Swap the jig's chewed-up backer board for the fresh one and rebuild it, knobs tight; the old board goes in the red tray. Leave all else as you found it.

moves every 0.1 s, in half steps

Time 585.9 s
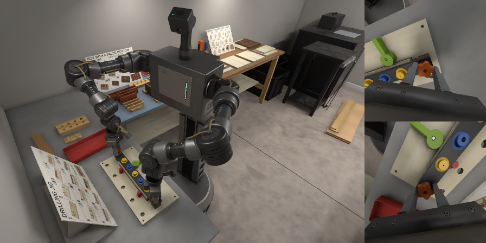C539 R419719445500600500507500400039e377619478 L478719378500600500525500403039e530620366

R498500500500392502500 L500500498500392500500
R498500500500390500500e506482494 L500500498500390500500
R498500500500390502500 L500500496500392500500
R498500500500392502500 L500500496500392500500
R498500500500392500500 L500500496500392500500e504512498
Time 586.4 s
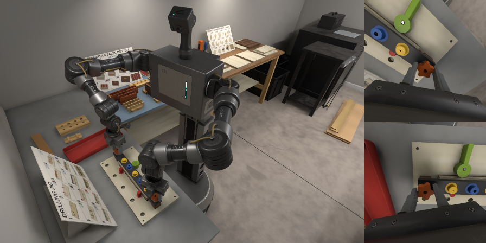C539 R419719445500600500588500453039e379615476 L478719378500600500595500470039e532626366

R498500500500392500500 L500500496500392500500e500494500
R498500500500392502500 L500500496500392500500e500492498
R498500500500394502500e509484493 L502500496500394500500
R498500500500392500500e504494496 L502500496500392500500e504496498
R498500500500392502500e498504500 L502500496500392500500
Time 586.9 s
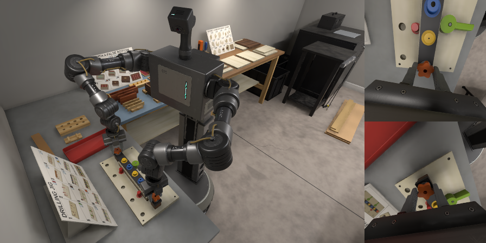C539 R419719445500600500587500550039e380612475 L478719378500600501576500565039e532625366

R498500500500392502500 L502500496498392500500
R498500500500392500500 L502500496498392500500e500500498
R500500500500392500500e500500500 L504500498500392500500e500490498
R500500500500392502500e496508502 L504500498500392500500
R500500500500394500500e498506502 L504500498500392500500e500498500
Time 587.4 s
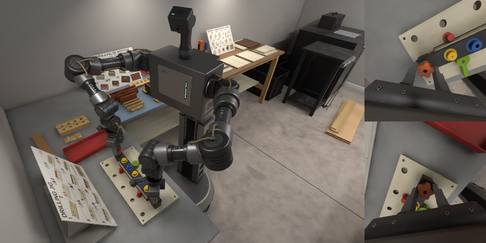C539 R419719445500600500503500600039e380613475 L478719378500600500486500599039e533626366

R500500500500394500500e506490496 L504500498500392500500e496494500
R500500500500400500500 L504500498500402500500
R500500500500436500500 L502500498500438500500
L502500500500476498500
hold
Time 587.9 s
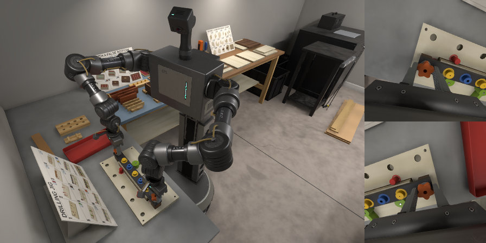C539 R419719445500600500440500580039e381611474 L478719377500600500426500567039e533626366

hold
R500500500500500500511 L502500500500502500511
hold
hold
R500500500 L500500500
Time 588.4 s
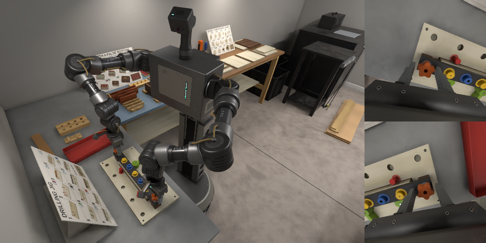C539 R419719445500600500440500580050e381611474 L478719377500600500426500567050e533626365

R500500500498506500500 L500500500500508500500
R500500500498540500500 L500500500500544500500
R500500500500576500500 L500500500500584500500e494482502
R500500502500590500500 L500498502500604500500
R500500500500594500500 L500498502500608500500
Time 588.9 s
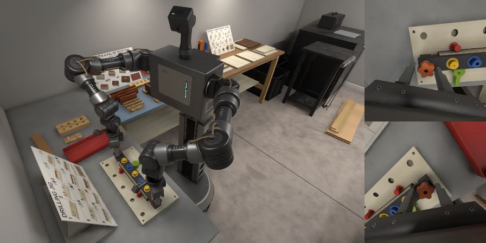C539 R419719445500600500482500598050e380613475 L478719377500600500470500596050e532623366

R500500500500596500500 L500502502500606500500
R502500500500596500500e498508502 L498500500498606500500e490478503
R500500502500594500500 L500500500498608500500
R500500500500594500500 L502498500500608500500
R500500500500596500500 L502498500500608500500e490480505
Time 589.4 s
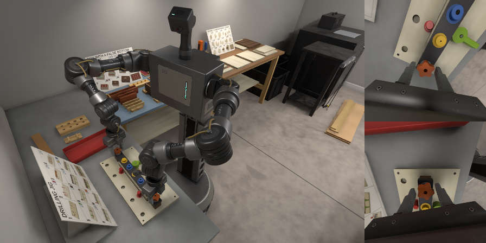C539 R419719445500600500566500576050e379616477 L478719377500600500565500576050e530619366

R500500500500596500500 L500500500500608500500
R500500500500596500500 L500500500500608500500
R500500500500596500500e498508502 L500500502500608500500
R500500500500594500500 L500498500500606500500
R500500500500594500500 L500498500500608500500
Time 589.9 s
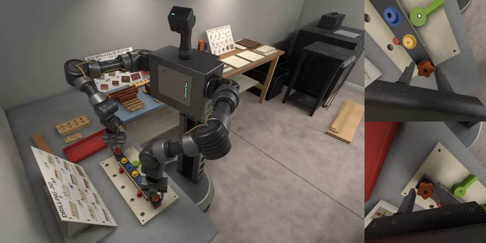C539 R419719445500600500600500495050e377619478 L478719377500600500599500485050e528614368

R500500502500596500500 L500500500500608500500e500496500
R500500500500596500500 L500500500500606500500
R500500500500596500500 L500500500500606502500e504506498
R502500500500594500500 L500500500500606502500
R502500502500594500500e500506500 L502500500500606500500e500504500
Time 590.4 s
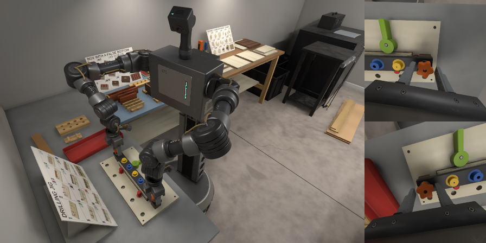C539 R419719445500600500558500419050e376623479 L478719377500600500540500408050e527613368

R500500500500594500500 L500498500498606500500
R500498500500596500500 L500500500498608500500
R500500500500594500500 L500500500500608500500e504504498
R500500502500594500500e500504498 L500500502500608500500e508510497
R500500500500596500500e504486494 L502500500500608500500e504506498
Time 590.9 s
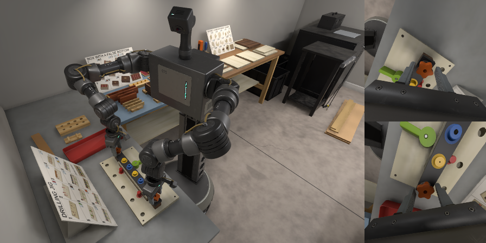C539 R418719445500600500473500404050e376625480 L478719378500600500444500417050e528614368

R502498498500596500500 L500498498500608500500
R500500500500594500500 L500500500500606500500
R498500502500594500500e498506502 L498500502500606500500
R500500502500590500500 L498500502500600500500
R502500500500556500500 L500500500500562500500
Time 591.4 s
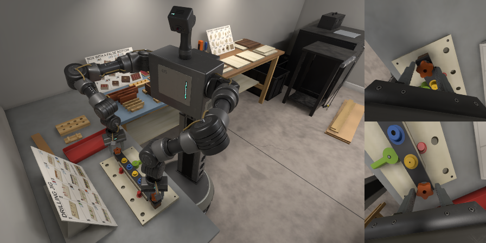C539 R418719445500600500409499459050e376625479 L478719378500600500400500502050e526610369

L502500498500522500500
hold
hold
R498500500500500500460 L500498502500498500460
R498500500500500500460 L500500502500500500460
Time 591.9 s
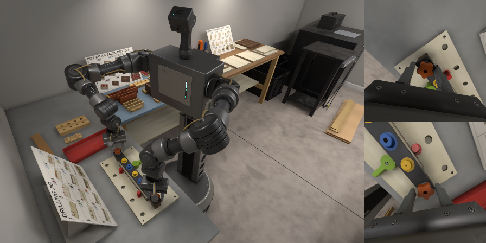C539 R419719445500600500406499467050e376625479 L478719377500600500401500511048e525610369

R500500500500500500460 L500500500500500500460
R500500500500500500460 L502500500500500500490
R500498500500494500500 L502500500500492500490
R500498500500460500500 L502500500500456500490
R500498500500422500500 L502498500500416500500
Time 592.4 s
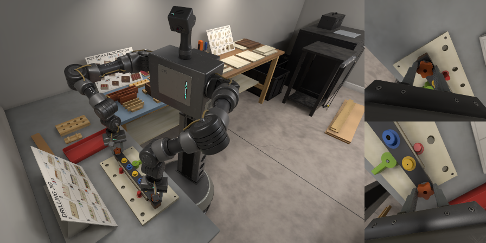C539 R419719445500600500410500455039e376625479 L478719377500600500400500497039e526611369

R500496500500406500500e500484498 L502498500500396500500
R500496500500402500500 L502496500500392500500
R500494500500402500500 L500496500500394500500
R500494500500402500500e506482494 L500496500500394500500
R500494500500404500500 L500496500500392500500
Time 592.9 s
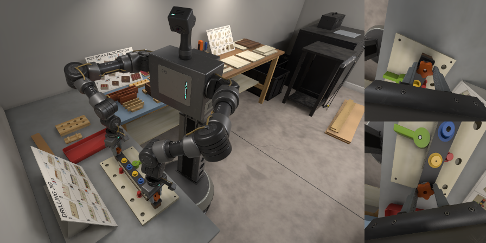C539 R419719445500600500480500402039e377622479 L478719378500600500447500415039e529616367

R500494500500404500500 L500496500502394500500
R500494500500402500500 L500496498502394500500
R500494500500402500500e504480494 L500496498500394500500e510512497
R500494500500402500500 L500496498500392500500
R500494500500402502500 L500496498500392500500
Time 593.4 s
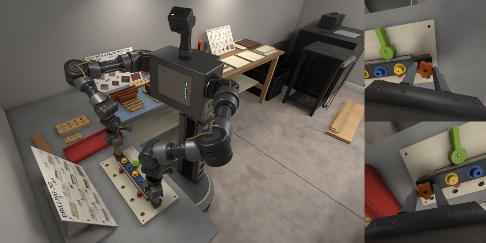C539 R419719445500600500565500424039e378619477 L478719378500600500543500410039e531622366

R500494502500402502500 L500496498500392500500
R498494502500402500500e506482496 L500496498500392502500e508510497
R498494502500402500500 L500496498500392502500
R498494500500402502500 L500496498500392500500e502500498
R498494500500404502500 L500496496500394500500e500492500
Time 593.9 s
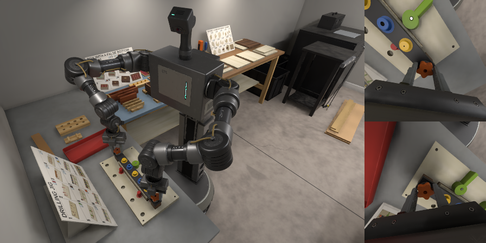C539 R419719445500600500600500497039e379615476 L478719378500600500598500479039e532625366

R498494500500402500500 L500496496500392500500
R498494500500402500500 L502496496498392500500e504502500
R498494500500402500500 L502496496498392500500e500494498
R498494500500402500500 L502496496500394500500e502494498
R498494500500402500500 L502496496500392500500
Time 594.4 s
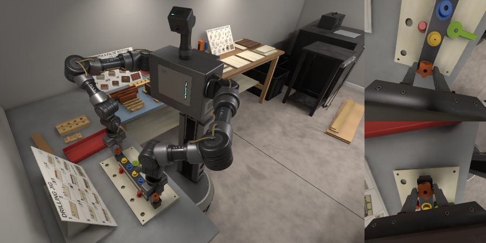C539 R419719445500600500555500583039e381612475 L478719378500600501563500578039e532625366

R498494500500404500500e500492502 L502496498498392500500e498492500
R498494500500404500500e496500506 L502496498500394500500
R498494500500402500500 L502496498500394500500
R500496500500408500500 L502496498500400498500e496490500
R500500500500444502500 L502500498500438498500
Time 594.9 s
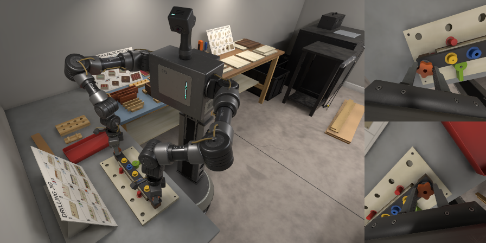C539 R419718445500600500470500595039e381611475 L478718378500600500470500595039e533625366

R500500500500480500500 L502500498500476500500
hold
hold
R502480502 L502482500
R508464505 L508466507
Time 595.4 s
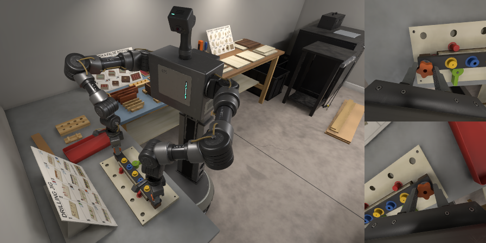C539 R419717445500600500461500592039e381609475 L478717377500600500459499591039e533623365

R531472518 L524472528e512474499
R556490534 L540490551
R569514541 L549514566
R569536539 L549534564
R548560528 L535560543
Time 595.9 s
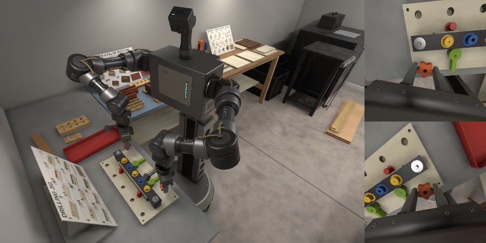C539 R432717453500600500461500592039e386611469 L488717390500600500460500592039e538623365

R525576514 L516578523
R508572505 L503572508
R502552502e505544492 L500552502
R500526502e502520496 L500524502
Re500506498 L502506502
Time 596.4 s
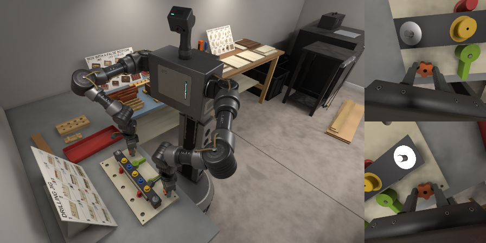C539 R436732455500600500461500592039e389625465 L490732393500600500460500592039e537635365

hold
hold
R498500500500500500517 L498500500500500500517
hold
hold
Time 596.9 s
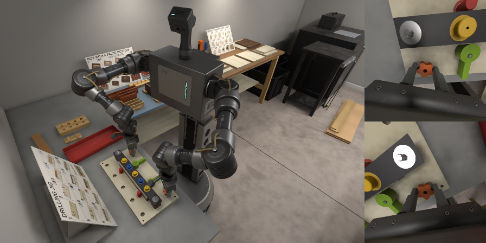C539 R436732455500600500461500592040e389625465 L490732393500600500460500592044e537635365

hold
hold
hold
R500496500 L500496500
R500472500 L500482500
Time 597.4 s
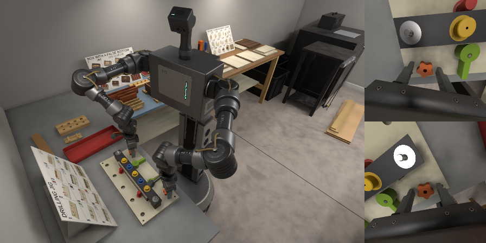C539 R436731455500600500461500592056e389624465 L490732393500600500460500592056e537635365

R500446500500506500500 L500464500500502500500
R502446500500536500500 L500446502500510500500e498456498
R500460502500570500500 L498434504500520498500e496446498
R500472502500590500500 L481436509500540498500e484446503
R500478500500598500500 L465444515500556500500e463442509
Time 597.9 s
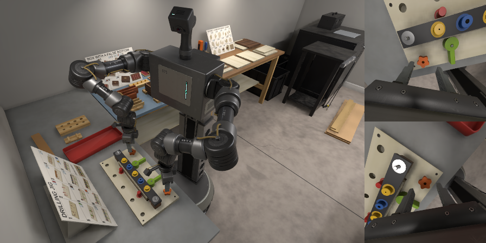C539 R436720455500600500514500599056e388615467 L488716394500600500482500598056e536624365

R498480500500600500500 L448462520500558500500e438444519
R498478500500602500500 L438478525500556500500e430462523
R498480500500602500500 L432492529500552500500e426484526
R498480498500600500500 L431498531500548500500
R494480498500600500500e497482508 L431500531500546500500
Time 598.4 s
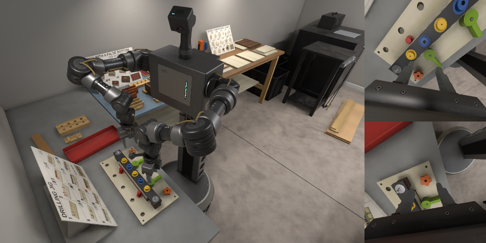C539 R435714455500600500589500546056e387611469 L471712402500600500531500595056e518615371

R492484497500602500500e497482508 L432500529500546500500
R490484497500602500500 L432500529500546500500
R488484497500602500500 L431502531500546502500
R486486495500600500500 L436514529500548502500
R486488493500600500500 L442524526498546500500
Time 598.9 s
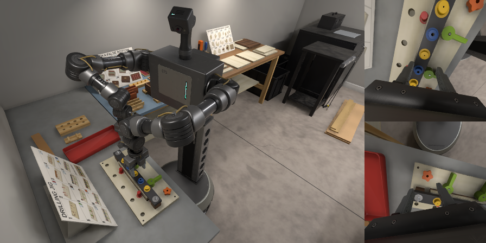C539 R432710454500600500589500454056e384608472 L452714410500600500569500572056e501616381

R484488493500602500500e489490513 L461540517498530500500
R482490495500600500500e491488513 L481550507
R483488493500600500500e491490513 L496548500
R484488493500602500500e491494513 L500534498
R484488493500602500500e487494515 L502516500
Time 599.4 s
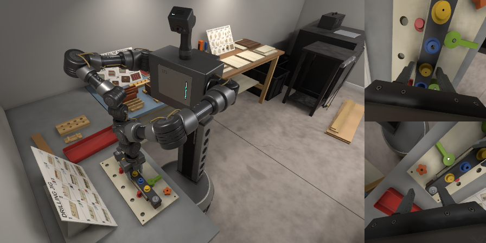C539 R427707452500600500514500401056e382606475 L449725411500600500575500566056e494624385

R482488495500602500500e491494513
R482488495500602500500 L500500500
R484490495500600500500
R486490495500586500500
R488492495500568500500
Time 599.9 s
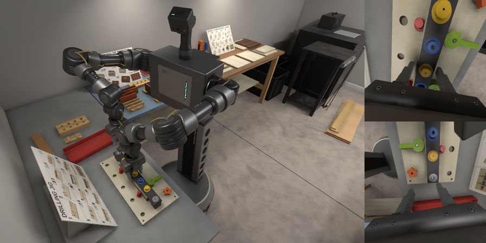C539 R423704451500600500433500426056e379605479 L449725411500600500575500566056e494625385

R494496498500538500500
hold
R500500500
R500500500500500500500
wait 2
R500500500500500500506 L500500502500500500460
L500500500500500500460
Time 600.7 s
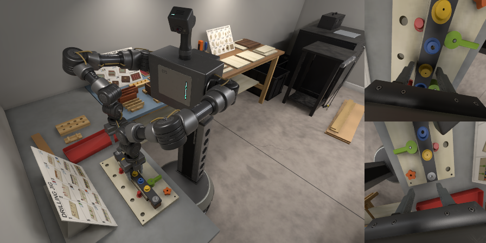C539 R422704450500600500425500434056e378605480 L449725411500600500575500566056e494625385

L500500500500500500460
hold
L500500500500500500460
L500500500500500500490
L500488500500500500490
L500470500500500500490
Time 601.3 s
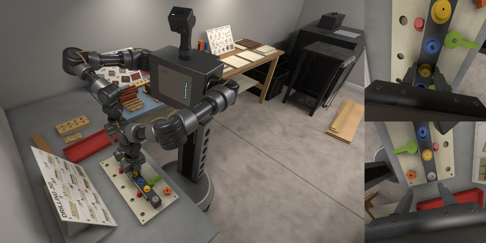C539 R422704450500600500425500434062e378605480 L449725411500600500575500566040e494624385

L500452500
R502498502 L500442502
L516450497
L545468489
L576484482
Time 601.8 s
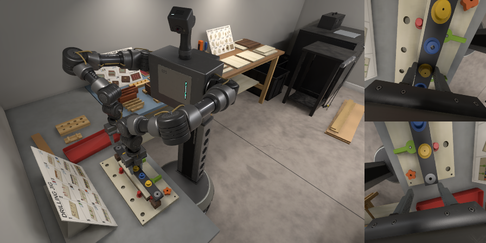C539 R422704450500600500425500434062e378605480 L453714410500600499575500566040e499617382

L596494477
R511500487 L606500476
R525500468e524494470 L608500476
R538498445 L604502476
R550498426 L602510476
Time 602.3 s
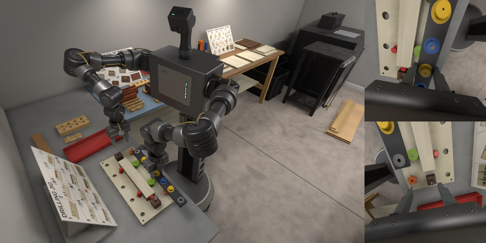C539 R427704444500600500425500434062e383605474 L480714404500600499575501566040e521616369

R556500418 L586522480
R556500416 L553532488
R555504416e573506441 L525526494e520518496
R552510420 L506510500500500500500e506504498
R550528428 Le500494500
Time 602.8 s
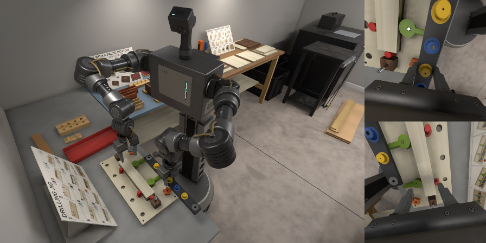C539 R442705420500600500425500434062e402607457 L493721400500600500575500566040e533621366

R543554441 L500496502
R527576460
R511592483
R500586498
R496566504
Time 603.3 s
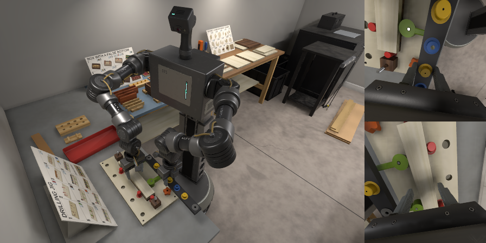C539 R449725411500600500425500434062e413623450 L493721400500600500575500566040e533621366

R498542502
R502518502
L502496500
R500500502500500500500
hold
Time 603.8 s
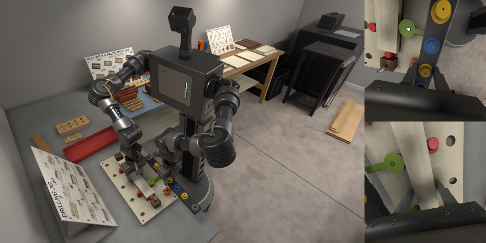C539 R449730411500600500425500434062e413628450 L493721400500600500575500566040e533621366

hold
hold
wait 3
R500498500500500500460
R500498500500500500460
R500500500500500500460
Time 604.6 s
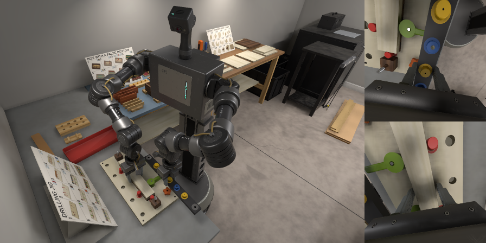C539 R448730411500600500425500434050e414628450 L493721400500600500575500566040e533621366

R500500502500500500460
R500500502500500500490
R500500502500500500490
R500486500500500500490
R500464500e498466500
R485454487
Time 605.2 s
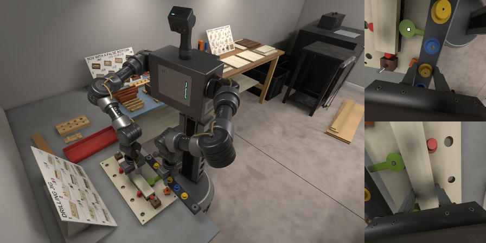C539 R448728411500600500425500434048e413625450 L493721400500600500575500566040e533621366

R460464467
R441492451
R438524447
R455546458
R479552480
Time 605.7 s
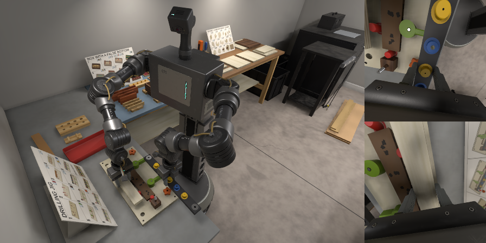C539 R436727400501600501425502434048e415626449 L493721400500600500575500566040e533621366

R494550498e504552500
R502528500e500532502
R498504500
R500500502
hold
